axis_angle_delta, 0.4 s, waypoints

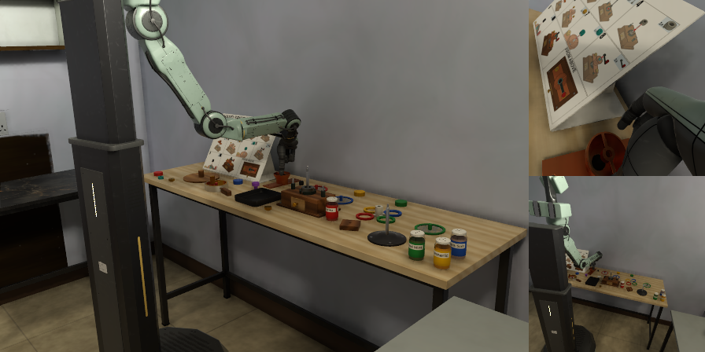R 666 -79 889, -6 8 -99, 82 58 0, 57, tips 20 4 149, 20 108 150, 8 52 89, -13 48 80. Base. Camera -937 -1375 1391, 73 64 -25, 65 -76 -3

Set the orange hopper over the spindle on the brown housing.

position: -0.1 0.0 -1.7; rotation: 0.31 -0.04 -0.95 0.5; gripper: 5.7; thumb: 0.0 0.0 0.0; index: 0.0 0.0 0.0; middle: 0.0 0.0 0.0; ring: 0.0 0.0 0.0
base: 0.0 0.0 0.1
